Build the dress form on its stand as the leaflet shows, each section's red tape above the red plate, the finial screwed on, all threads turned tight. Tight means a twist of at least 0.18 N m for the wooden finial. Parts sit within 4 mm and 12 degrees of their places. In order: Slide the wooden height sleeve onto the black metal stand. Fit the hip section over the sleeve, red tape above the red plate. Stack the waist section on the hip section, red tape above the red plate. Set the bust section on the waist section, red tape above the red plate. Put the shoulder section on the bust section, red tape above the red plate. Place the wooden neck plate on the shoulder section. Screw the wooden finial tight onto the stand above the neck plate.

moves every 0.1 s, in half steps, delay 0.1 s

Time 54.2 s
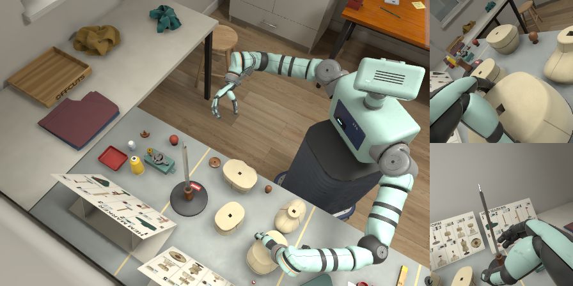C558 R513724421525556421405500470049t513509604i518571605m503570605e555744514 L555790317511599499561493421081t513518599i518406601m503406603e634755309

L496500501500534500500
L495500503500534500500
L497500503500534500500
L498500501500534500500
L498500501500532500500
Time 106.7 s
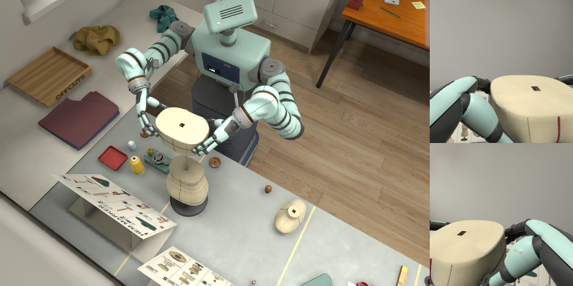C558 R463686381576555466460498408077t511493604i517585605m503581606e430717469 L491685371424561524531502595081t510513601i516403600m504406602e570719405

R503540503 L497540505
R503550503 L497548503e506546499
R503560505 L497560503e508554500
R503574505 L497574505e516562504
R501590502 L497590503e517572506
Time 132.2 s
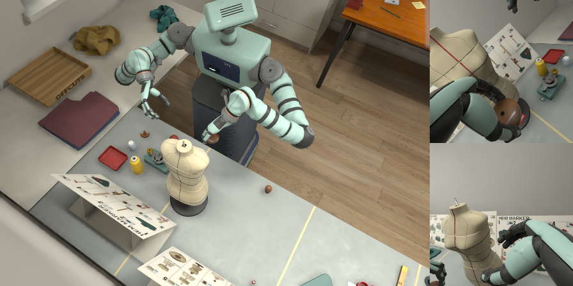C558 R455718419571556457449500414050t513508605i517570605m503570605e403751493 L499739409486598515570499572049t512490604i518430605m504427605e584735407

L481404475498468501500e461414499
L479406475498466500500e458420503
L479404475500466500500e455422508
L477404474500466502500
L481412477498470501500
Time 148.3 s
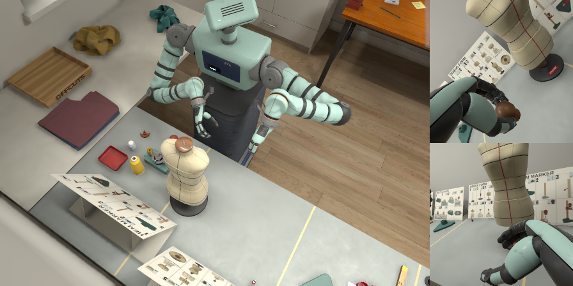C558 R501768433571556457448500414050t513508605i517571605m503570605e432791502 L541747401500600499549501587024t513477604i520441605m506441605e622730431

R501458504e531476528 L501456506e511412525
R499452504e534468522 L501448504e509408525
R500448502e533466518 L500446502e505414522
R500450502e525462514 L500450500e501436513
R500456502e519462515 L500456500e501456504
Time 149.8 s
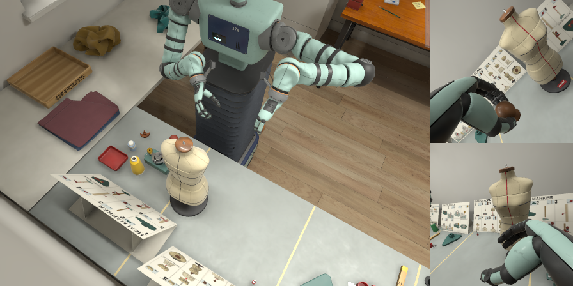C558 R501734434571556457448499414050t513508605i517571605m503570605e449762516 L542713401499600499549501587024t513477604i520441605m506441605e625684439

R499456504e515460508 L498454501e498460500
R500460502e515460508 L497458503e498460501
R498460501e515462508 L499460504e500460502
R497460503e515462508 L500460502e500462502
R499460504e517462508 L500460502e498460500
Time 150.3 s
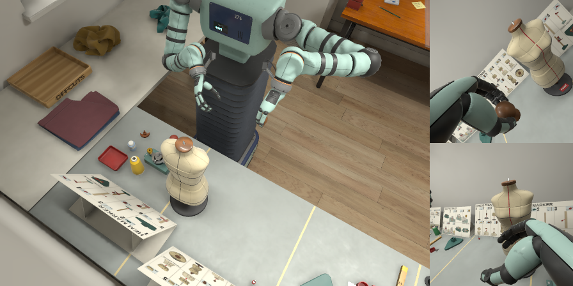C558 R501723434571556457448500414050t513508605i517571605m503570605e453752518 L542702401499600499549501587024t513477604i520441605m506441605e624673439

R500460502e521462509 L498460501e498458501
R500466502e520464511 L497464503e500458502
R500474502e517470514 L499472504e500464502
R497484503e520482511 L499484504e500476502
Re518496504 Le500490500
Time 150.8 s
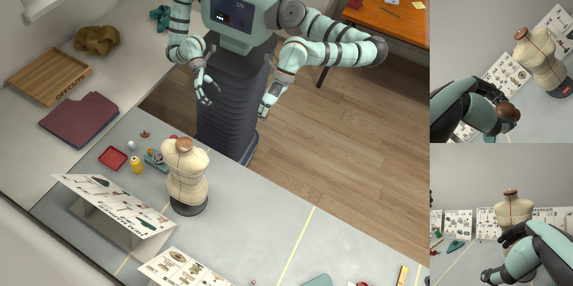C558 R501714433571556457448499414050t513508605i517571605m503570605e458742521 L542693401499600499549501587024t513477604i520441605m506441605e624662440

R500498502
L498494501500500500500
R500494502500500500500
R499494504
B501500498
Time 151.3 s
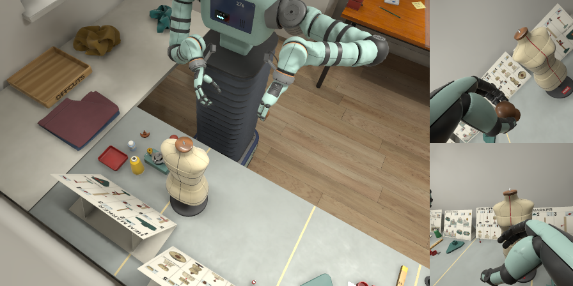C558 R501714433571556457448500414050t513508605i517571605m503570605e460742522 L541693400499600500549501587024t513477604i520441605m506441605e624661440

B503502488
B508504471
B512506455
Lt502486496m499506498 B515508444
B517509439
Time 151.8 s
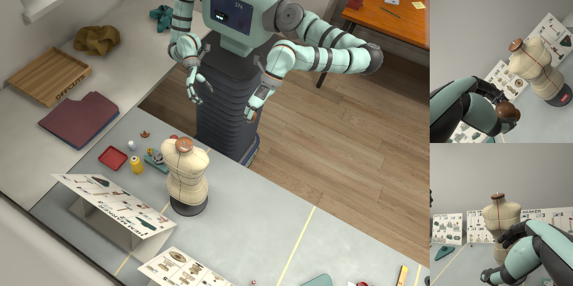C558 R491714433566556450440499420050t513508605i517571605m503570605e459742524 L528693396499600499558501582024t513477604i520441605m506441605e616661428

B517509439
B515508446
R500494510500500500500 B511506458
B507503475
R504494509
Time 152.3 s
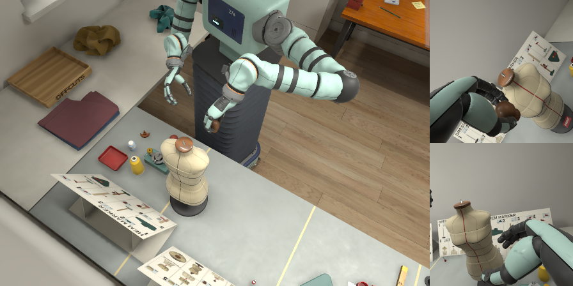C558 R471714431555556438425500434050t513508605i517571605m503570605e459742528 L500693387500600500573500569024t514477604i520441605m505441605e593661402

hold
R503496505
hold
hold
hold
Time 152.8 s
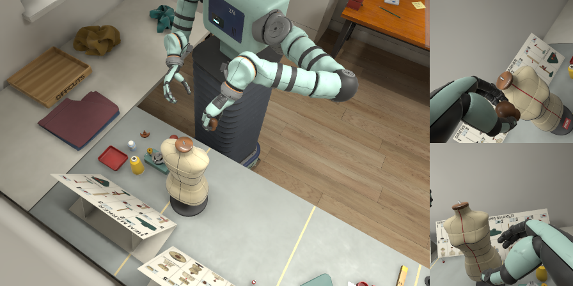C558 R471714432555556438425500434050t513508605i517571605m503570605e459742528 L500693388499600500573501568024t514477604i520441605m505441605e591661401

hold
hold
hold
hold
hold
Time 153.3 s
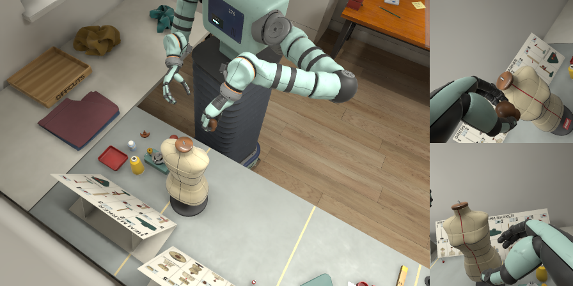C558 R471714432555556438425500434050t513508605i517571605m503570605e459742528 L500693388499600500573501568024t514477604i520441605m505441605e591661401

hold
hold
hold
hold
Lt500486496
hold
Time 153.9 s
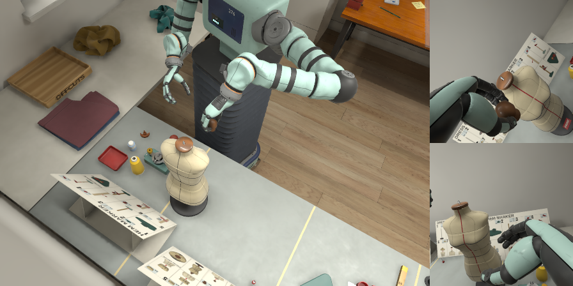C558 R471714432555556438425500434050t513508605i517571605m503570605e459742528 L500693388499600500573501568024t514477604i520441605m505441605e590661401

hold
hold
hold
L467484484
L436472465
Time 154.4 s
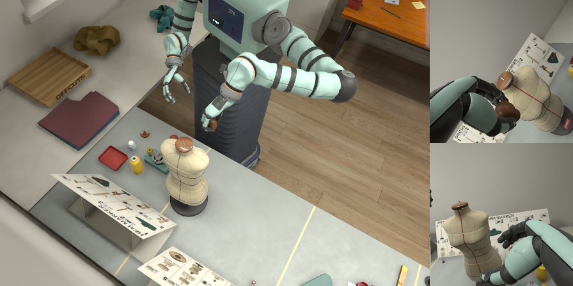C558 R471714432555556438425500434050t513508605i517571605m503570605e459742528 L500693388499600500573501568024t513477604i520441605m505441605e591661401

L424470456500500498500
L424476456
L434492464
L451506474
L475506486
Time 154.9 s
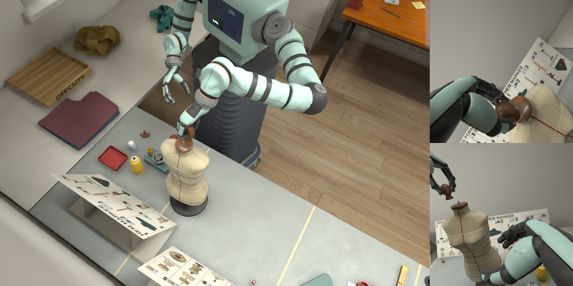C558 R471714431555556438425500434050t513508605i517571605m503570605e459742528 L481688376501600501573499568024t513477604i520441605m505441605e569667393

hold
hold
hold
L499502504
L497506503498500501500
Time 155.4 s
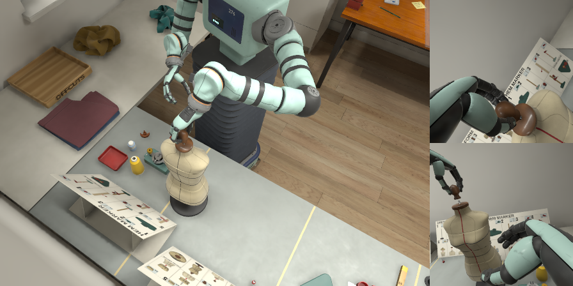C558 R471714432555556438425500434050t513508605i517571605m503570605e459742528 L478689374500600500573500568024t513477604i520441605m505441605e565669393

L500508502
L501508502
L501508504
L501512504
L501512502
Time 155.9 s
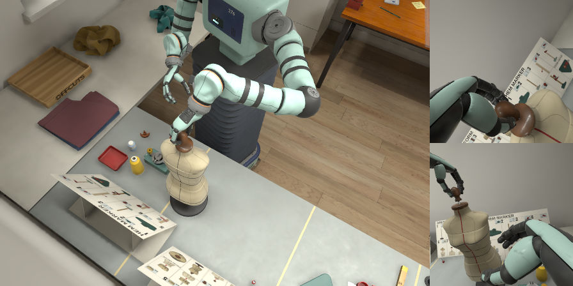C558 R471714432555556438425500434050t513508605i517571605m503570605e459742528 L478692374499600499573501568024t513477604i520441605m505441605e566670393

hold
L500498502
hold
L500498502500506498500
L500498502500536498500
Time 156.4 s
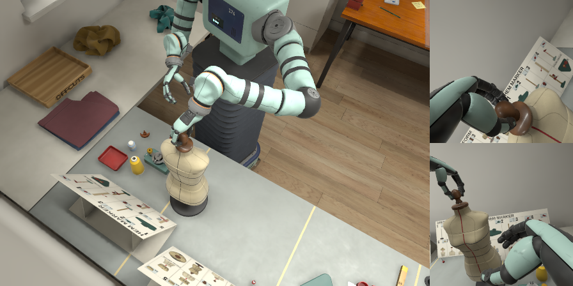C558 R471714432555556438425500434050t513508605i517571605m503570605e459742528 L478693374499600499574501568024t512477604i520442605m505441605e566671393

L500498502500570500500
L500498502500584502500
L500498502500586500500e484536500
L500498502500588500500
L497498503500588500500
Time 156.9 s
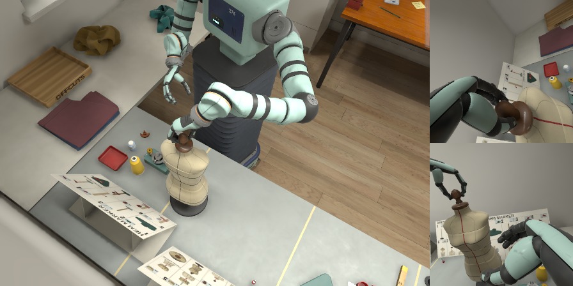C558 R471714432555556438425500434050t513508605i517571605m503570605e459742528 L478693374500600500600500506024t513477604i520441605m504441604e566677393

L499498504500588500500
L499498504500588500500
L499498504500586500500
L499498504500580500500
L499498506500550500500
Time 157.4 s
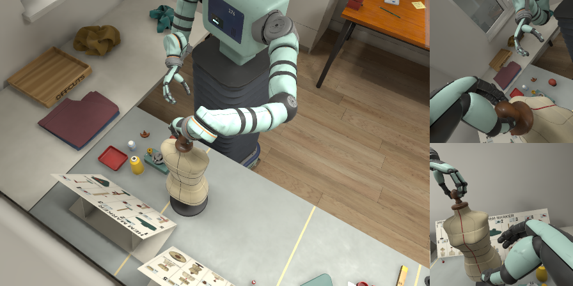C558 R471714432555556438425500434050t513508605i517571605m503570605e459742528 L478693374499600501572501431024t513477604i519442605m504441604e551677393

L499498506498518500500
hold
hold
L499496504500498498500t500489497i500506498m501504499
L497494503500496498500t500496500i500502500m500501500
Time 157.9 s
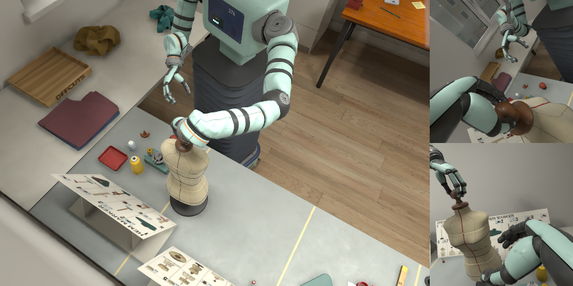C558 R471714432555556438425500434050t513508605i517571605m503570605e459742528 L478693374499600500561501421024t513478604i519442605m504442604e545674393

L497494505500494500500t500501500i500499500m500499500
L499494506500488500500t500501500
L499496504500452500500t500501500i499498500m500498500
L500496502498414500500t500501500i500497500m500497500
L503496503498398500500m500498500
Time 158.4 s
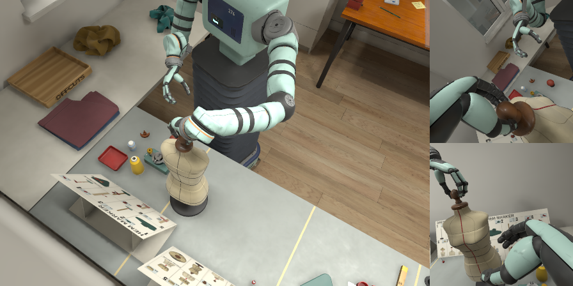C558 R471714432555556438425500434050t513508605i517571605m503570605e459742528 L477693374500600500580500440029t513481605i519440605m505440605e549676393

L505496505500394500500t500501499e574506501
L503496505500396502500
L499496504500396502500t500502500
L499496504500396502500m500499500
L499496504500396502500
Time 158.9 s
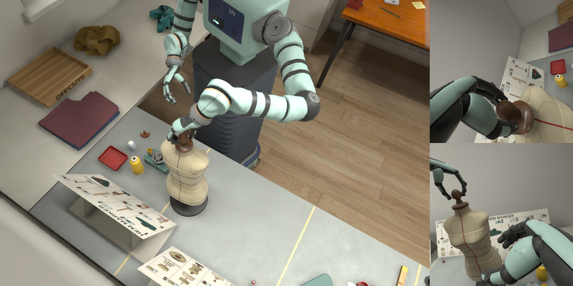C558 R471714432555556438425500434050t513508605i517571605m503570605e459742528 L478693374501600500593500536032t513483604i520438605m505439605e567674393

L499496504500396500500t500501500
L501496506500394500500
L501496506498394500500
L499494504498396500500
L499494504498396500500
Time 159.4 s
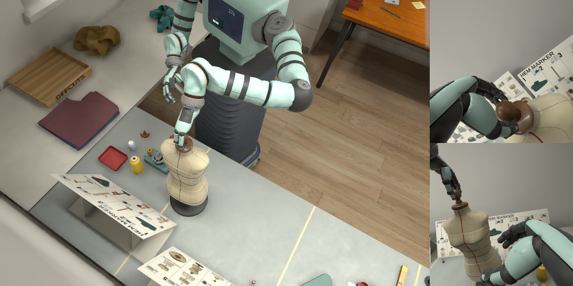C558 R471714432555556438425500434050t513508605i517571605m503570605e459742528 L478693374500600500520500598034t513484604i520438605m505438605e558663392

L499496506499398498500e416422524
L499494506499412498500e424412534
L500494508500426498500e429402547
L503496507500434498500e427396565
L502488500498456500500e447428553
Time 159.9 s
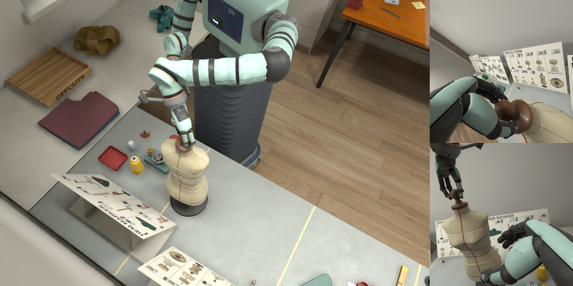C558 R471714432555556438425500434050t513508605i517571605m503570605e459742528 L478694375501600501440500580034t513484604i520438605m505438605e538641400

Le478472524
hold
hold
hold
L501498502500500500500
